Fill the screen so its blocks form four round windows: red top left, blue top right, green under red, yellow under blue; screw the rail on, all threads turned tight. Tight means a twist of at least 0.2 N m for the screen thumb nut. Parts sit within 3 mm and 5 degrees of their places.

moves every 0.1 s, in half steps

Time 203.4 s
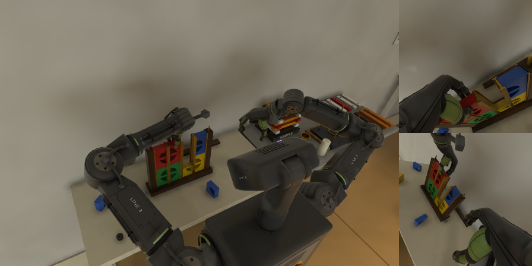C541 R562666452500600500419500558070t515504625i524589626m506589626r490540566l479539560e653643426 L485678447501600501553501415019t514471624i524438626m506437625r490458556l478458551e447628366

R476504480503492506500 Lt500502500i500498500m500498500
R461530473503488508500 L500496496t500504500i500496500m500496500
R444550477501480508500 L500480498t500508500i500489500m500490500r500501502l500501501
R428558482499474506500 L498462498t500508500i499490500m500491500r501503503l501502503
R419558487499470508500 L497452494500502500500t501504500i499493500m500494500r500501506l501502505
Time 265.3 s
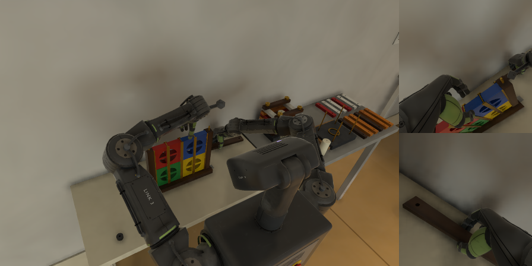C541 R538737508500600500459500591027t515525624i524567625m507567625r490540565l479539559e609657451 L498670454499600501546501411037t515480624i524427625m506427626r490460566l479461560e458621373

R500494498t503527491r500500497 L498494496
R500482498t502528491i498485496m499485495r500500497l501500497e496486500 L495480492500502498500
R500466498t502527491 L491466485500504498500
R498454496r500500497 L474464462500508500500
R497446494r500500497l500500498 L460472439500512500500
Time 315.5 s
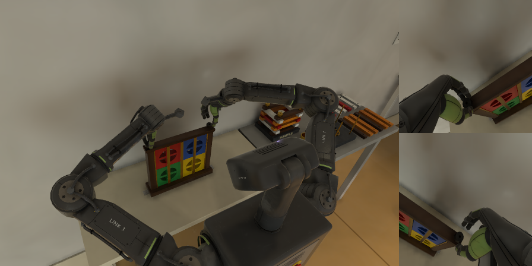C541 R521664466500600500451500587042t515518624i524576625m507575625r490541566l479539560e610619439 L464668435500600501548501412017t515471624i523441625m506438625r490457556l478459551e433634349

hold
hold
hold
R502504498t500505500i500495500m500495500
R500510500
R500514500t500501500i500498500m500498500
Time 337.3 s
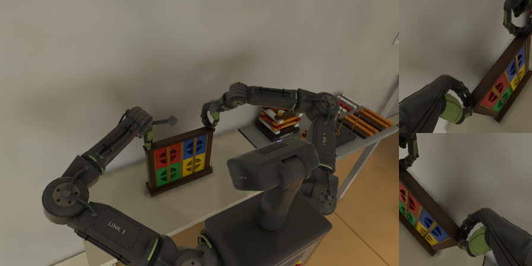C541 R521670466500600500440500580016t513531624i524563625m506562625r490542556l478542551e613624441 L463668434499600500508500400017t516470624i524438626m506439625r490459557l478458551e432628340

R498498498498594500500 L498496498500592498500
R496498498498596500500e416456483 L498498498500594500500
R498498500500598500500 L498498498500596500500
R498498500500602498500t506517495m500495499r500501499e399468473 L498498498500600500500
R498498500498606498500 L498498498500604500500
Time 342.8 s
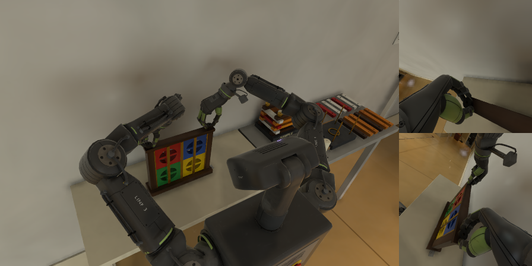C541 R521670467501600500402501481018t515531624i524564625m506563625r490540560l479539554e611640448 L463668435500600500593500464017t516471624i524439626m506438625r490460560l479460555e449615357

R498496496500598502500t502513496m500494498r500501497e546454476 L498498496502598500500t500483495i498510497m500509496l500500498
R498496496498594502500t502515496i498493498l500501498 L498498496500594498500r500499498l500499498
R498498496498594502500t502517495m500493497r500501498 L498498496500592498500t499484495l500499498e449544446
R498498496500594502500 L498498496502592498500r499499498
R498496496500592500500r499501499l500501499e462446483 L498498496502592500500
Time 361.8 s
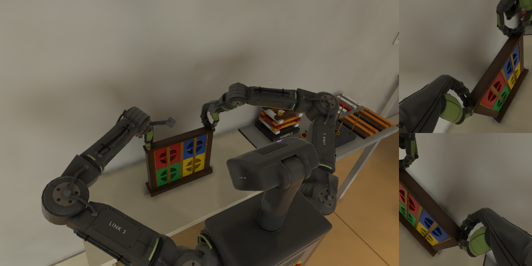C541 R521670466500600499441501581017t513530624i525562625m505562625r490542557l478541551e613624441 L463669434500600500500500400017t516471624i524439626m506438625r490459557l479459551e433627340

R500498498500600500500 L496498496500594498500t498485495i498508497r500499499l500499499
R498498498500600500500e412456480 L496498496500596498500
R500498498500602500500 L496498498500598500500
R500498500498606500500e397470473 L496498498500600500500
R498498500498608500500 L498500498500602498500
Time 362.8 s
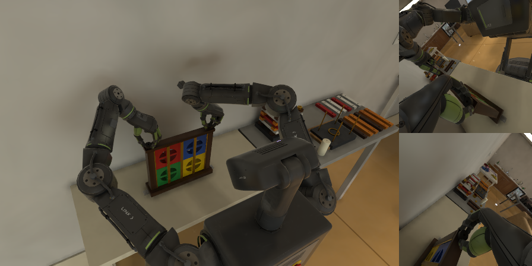C541 R520670466500600501583500555017t513530624i524562625m505562625r490543556l478542551e573614432 L463669434501600501400501498017t517469624i524438626m506437625r490457556l478458551e440643367

Lt496487496
Rt504512497i499495499m500496499 Lt497491497i499507497m500508497
R500498498498496500500t501503500i500498500m500499500 L498498498498496500500t499497499i500502499m500502499
R500498498498492500500t500499500i500501500m500501500 L498498498498490500500t500501500i500499500m500499500
R500498498498482500500t500497500i500503500m500503500 L498498498498480502500t500503500i500497500m500497500
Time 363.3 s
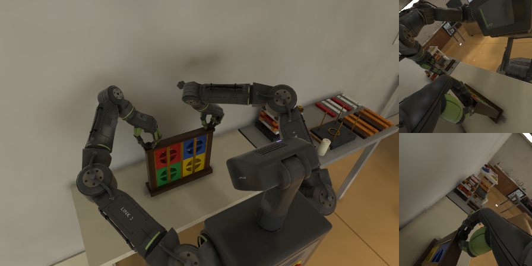C541 R520670466500600501582500557019t513529625i524563625m505563625r490543556l478542551e573614432 L463669434501600501400501495019t517470624i524436626m506435626r490457556l478458551e440644366

R500498498498466500500t500495500i500506500m500506500 L500498498498464502500t500506500i499494500m500495500e479494468
R500500498498440500500t502495500i500506500m501507500r500499502l500499501 L500500498498434500500t499506500i499492499m500495499r500502504l500501501
R502500496498418498500m501505500r500498506l501498505 L502498498498410500500t499504500r500501504l500502505
R504496496500408498500t502499500m501502500r500498504l500498504e579496513 L504496496498400500500r500502507l500502504e465482419
R504496496500408500500r500498506l501498506 L506496497500400500500i500501500l501501506
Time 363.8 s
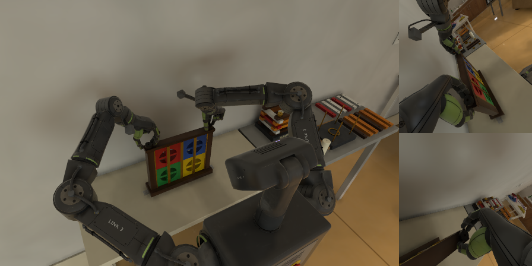C541 R520670466501600500535500594031t514523624i524569625m506570625r490541560l478540554e588613435 L462669434500600500424499435033t516476624i523428625m506429625r490459561l478460554e431641350

R504498498500410502500r500499505 L506496497500404500500m500501500r500501505
R502500500500414500500l501499504e580526519 L504498500500408498500r500500502l501500504e498460460
R502500500500416500500 L502498502500408498500i500501500r500500502l500500502
R502498498500416500500r500500501l500500501 L502498500500408500500
R504498500500414500500r500500501e562544515 L504498498500406500500
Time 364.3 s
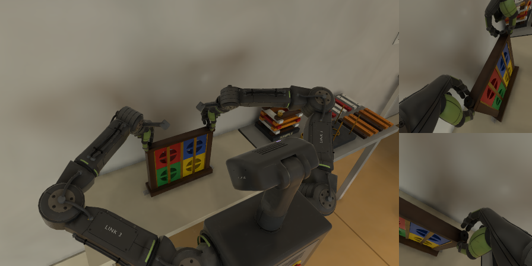C541 R520670466501600500454501589031t515524624i524569625m506570625r490540565l479539559e609621440 L462669434500600500502500400032t516476624i523430625m506430625r490460566l479461559e431630340

R504498500500410500500 L504498500500402500500e539442529
R502498500502408500500 L502496500500400500500
R502498500502410500500 L502496500500402500500
R502498500500434502500 L500498500498402500500e562458565
R500498500500472502500 L500498498498400500500
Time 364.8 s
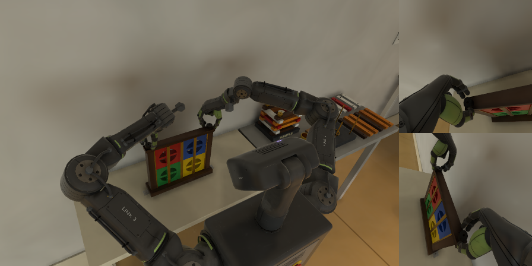C541 R520670466500600500405500530031t515524624i524569625m506570625r490540566l479539559e617633444 L463669434500600500581500442032t516476624i523430625m506430625r490460566l478461559e444617352

L502498496500424500500
L502498496500466500500
hold
hold
hold
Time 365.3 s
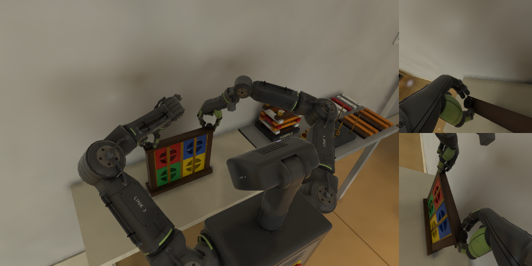C541 R520670466500600500404500528031t515524624i524569625m506570625r490540566l479539559e617633444 L463669434500600500596500472031t516476624i523430625m506430625r490460566l478461559e450615359

hold
hold
L504498498
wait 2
Rt500502500m500499500
Rt500505500i500496500m500495500 Lt499497500i500504500m500504500
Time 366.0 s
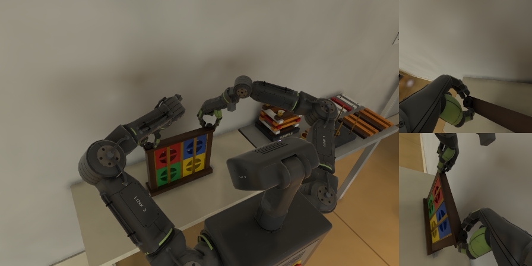C541 R520670466500600500404500528030t515525624i524569625m506570625r490540566l479539559e617633444 L463669434500600500596500472031t516476624i523430625m506430625r490460566l478461559e450615359

Rt500505500
Rt500505500i500496500m500495500 Li500505500m500504500
R500498498500502500500t500499500i500496500m500495500 L500498498500502500500t500497500i500505500m500504500
Rt500499500i500496500m500495500 Li500505500m500504500
R500498496500502500500i500496500m500495500 L500498496500502500500t500497500i500505500m500504500
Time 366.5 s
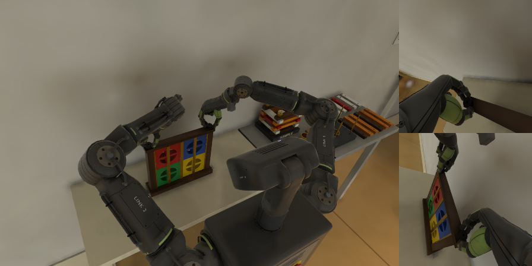C541 R520670466500600500404500529021t515527625i524563625m506562625r490540566l479539559e617633444 L463669434500600500596500471021t515473624i523437626m506437625r490460566l478461559e450615359

R500498496500504500500t500502500i499500500m500499500 Lt500500501i500499500m501500500
Rt501513497i499496499m500496498r500500499l500501499 L502498498500502500500t501490498i499505498m500504498r500500499
R502498498500506500500t502523493i498491497m499491496r500500497l501500497 L502498498500504500500t502479493i498511496m500509496r500500497l500500497
R502498498500510500500t503528490i498487496m499488494l501500497 L500498498500508500500t503471488i498516494m499514493l501500497
R500498498500524500500i498487495m499487494r500500497l501501497 L500498498500518500500t503473489r500500497
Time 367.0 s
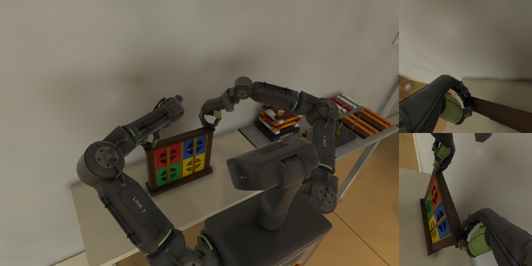C541 R521670466500600500407500536016t514530624i524562625m506561625r490540563l479539557e617632444 L463669434500600500594500466017t515469624i524437625m506438624r490460563l479461557e450615358

R500498498500542500500t503521493i498489496m500489495r500500497l501501497e495470488 L500498498502530500500t503472489i498517494m499515494r500500497l501499498
R500498496500562498500r500500497 L500496498502546500500t503473489l500500498e473508466
R500498496500580498500r500500497l500500498 L500496498500560500500m500514494r500500497l500500498
R500498496500590500500t504523492i498488496r500500497l500500498 L500498498500566500500t501472489r500500497l500500498
R500498498500590502500t505526491i498487496m499487495l500500498 L502498498502562498500
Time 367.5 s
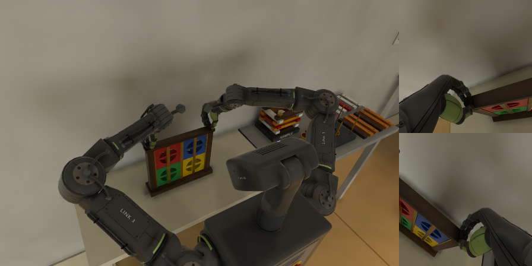C541 R520670466500600500451500587016t512530624i523562625m506561625r491540559l479540553e612622440 L463669434499600500566500425016t519470624i525438625m506440625r490460559l479460554e441619349

R500498498500590500500t506528489i498486495m499485493r500501498l500501498e428452482 L502496500502538498500r500499498l500499498e478514476
R500498498498586500500t507530488i498486495
R502498498500554500500t509530488 L504496500500502500500t497472488m500512494r500499498l500499498
Rm500484492r499501499l500501499
R502498498500504500500
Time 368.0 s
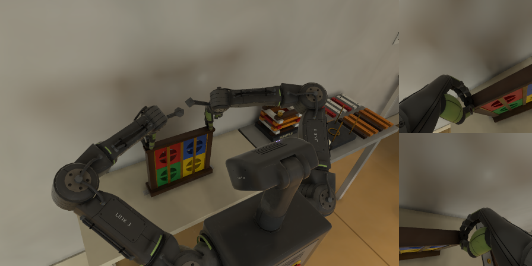C541 R520670466500600500497500600015t510531624i524560625m507562625r490541557l478541551e599614437 L463669434500600500557500418016t519469624i525438625m506440625r491459557l478459551e438620346

Lt496472488r499498499l500499500
Rt512530488r500502499
hold
R502498498498508500500 L502498500500508500500
R502498498498516500500t513530488m498483492 L502498498500516500500
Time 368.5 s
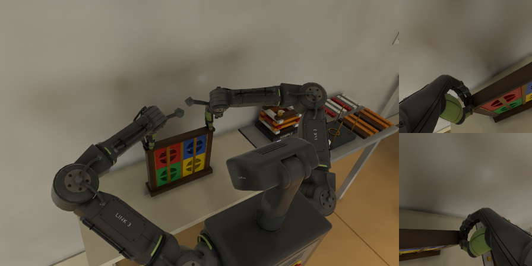C541 R520670466500600500502500600016t511530624i524560625m508562625r490543556l478542551e598614437 L463669434499600500554500416016t519469624i525438625m506440625r490457556l478458551e438621346

R502498498500528500500 L502496498502526498500t495472488
R502498498500534500500 L502496498500534498500
R500498498500524500500 L502496498500524500500
Rt514530488
R502498498
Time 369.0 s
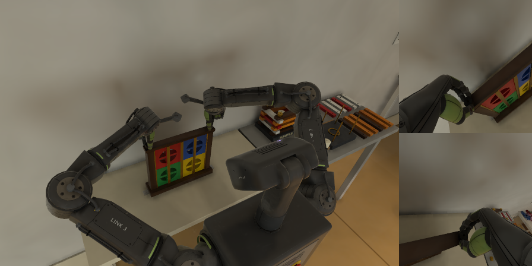C541 R520670466500600500520500598016t511530624i524560625m508562625r490543556l478542551e593613436 L463669434499600500538500408016t519469624i525437625m506440625r490457556l478458551e435624343

Lt494473489
R502498498500502500500t515531487 L504496500500504498500
R502498498500508500500e490494495 L502496500500510500500
R502498498500518500500e481494492 L502496498502516500500
R500498498500530500500 L502496498502528500500t493473488
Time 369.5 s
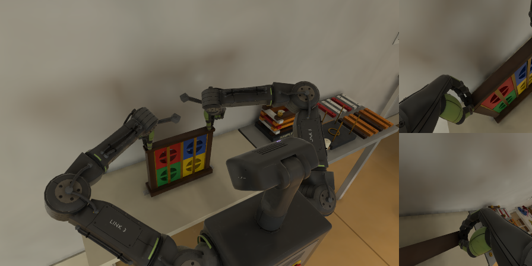C541 R521670466500600500528500596016t512530624i524561625m508562625r490543556l478542551e591612435 L463669434499600501530501405016t519469624i525437625m506440625r490457556l478458551e434625342

R500498498500536500500 L502496498500536500500
R500498498500524500500 L502496498500526498500
Rt516531487i497486495m497482491
R502498498500504502500 Lt492473489m500511495
hold
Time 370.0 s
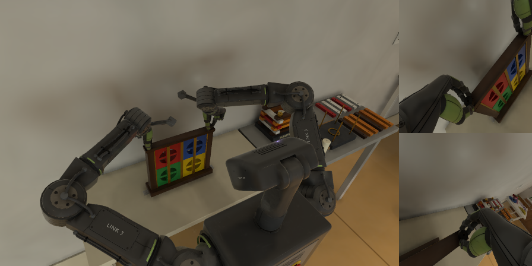C541 R521670466500600500542500591014t512531624i525561625m503559624r490543556l478542551e587612434 L462669434500600500516500401016t518469624i525437625m506440625r490457556l478458551e432628341

Rt517531487i496485494m501485493
Ri496484493m503489495 L504498500500502500500
R500498502500508500500 L504498500500508500500e500498500
R500498502500516500500 L502498498500518500500e498502496
R498498502500528502500t515530487i495482493m500487493 L502498498500530498500t492473489
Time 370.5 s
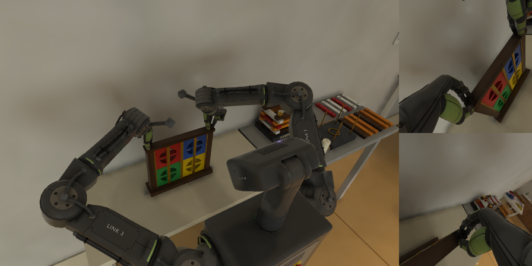C541 R521670466501600500549500587014t513531624i525562625m506559625r490543556l478542551e585612434 L462669434499600501508501400016t518469624i525437626m506440625r490457556l478458551e432628340

R498498502500536502500 L502498498500536498500
R498498502500526500500 L504498498500526500500
L504498498
hold
Lt491473488i497518493m500510495
R500498500500504502500t518530486
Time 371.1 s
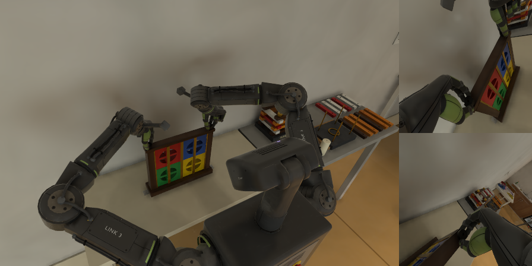C541 R521670466501600500560500580015t512531624i524562625m506559625r490543556l478542551e581613434 L462669434500600501494501400016t518469624i525436626m506440625r490457556l478458551e431631340

R500498500500514502500 L504498498500510498500
R502498500500524502500 L502498498500518498500
R500498500500542500500e463504491 L502498498498530500500
R500498500500554500500 L504498498498536500500t494473489i495520493m500512495
R502498500500538500500 L506496495500526500500t512479492i496519494m499512494
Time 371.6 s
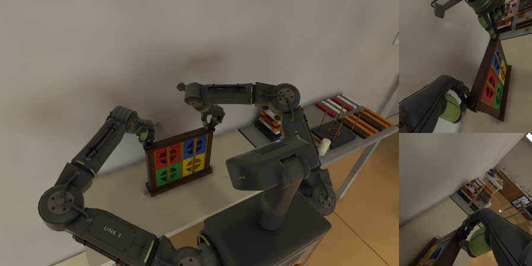C541 R521670466500600500580500560015t517531624i524562625m506560625r490543556l478542551e575614432 L462669435500600501475501403000t504452617i525438625m507444623r490457556l478458551e430634341

Lt513489497
Rt509530487i497484493 L505498490498502500500t512490497i497518494m498512495
Lt511489496
Lm499513494
Lt508500501i498510496m500505497r500501502l501501501
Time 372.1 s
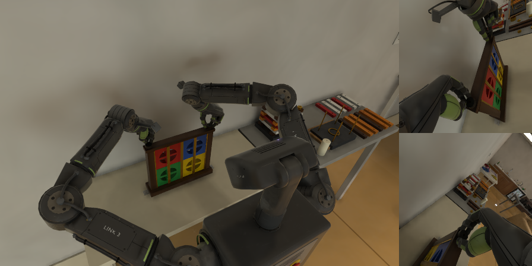C541 R521670466500600499583500556015t519530624i524561625m506560625r490543556l478542551e574614432 L462668435500600501470501404000t506450617i524439626m506443625r490457556l478458551e430635341

Rt507530487i497484494 Lt505520506i500493499m501489500r500501504l501501503
Lt502531506i501483499m500482500r500503507l501502504
Lt502535507r500502508l501502507
Lt505537505i500486500m500485501
R504498498t506530488 Lt509519501i499494500l500501504
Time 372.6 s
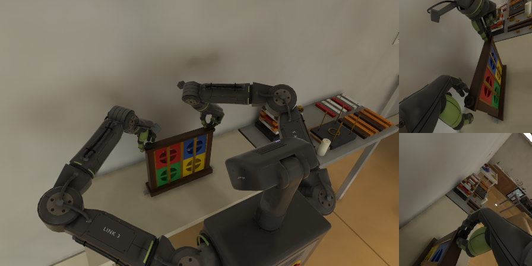C541 R521670466500600500583500556015t519530624i524562625m506560625r490543556l478542551e574614432 L462669434500600500470500405051t510487624i524421625m506423625r490460565l479461559e429635340

Lt507505500
Lt503497500
Rt505530488m500486494
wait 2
L504494498
R504498498500502500500t504530488 L504482498
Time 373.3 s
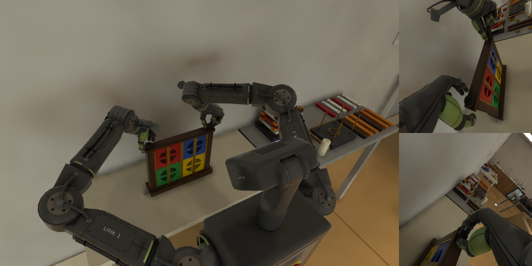C541 R521670466500600500583500556016t518530624i524561625m506561625r490543556l478542551e574614432 L462669434500600500470500404053t515487624i523420625m506420626r490460566l479461560e429635341

L502470500
L502460498
L502452496500498500500
L502452480500494500500e507474489
Rt503530488i497485494 L499456462500490500500
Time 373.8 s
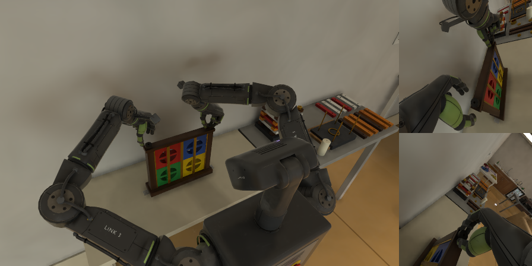C541 R521670466500600500583500555016t518530624i524561625m506561625r490543556l478542551e573614432 L462658432500600500472500404053t515487624i523420625m506419626r490460566l479461560e431630340

L494474436500484500500
L490494415500478500500
L487496403500476500500
L489488403498476500500
L490482407498476500500
